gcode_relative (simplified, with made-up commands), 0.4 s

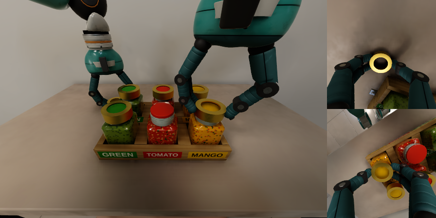R 347 -79 96, 1 0 -100, 44 90 0, 40, tips 0 -29 145, 12 28 146, -12 29 146. L 501 154 17, -1 0 -100, 38 -93 0, 39, tips 0 28 145, 12 -28 146, -12 -28 146. Base. Head 0 35. Camera 196 0 195, 82 0 -57, 0 -100 0

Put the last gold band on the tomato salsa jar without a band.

T1 G91 G1 X-0.5 Y1.5 Z-0.5 A0.1 B-0.1 C-48.5 S24.6
T2 G91 G1 X0.0 Y0.0 Z0.0 A0.0 B0.0 C0.0 S24.6
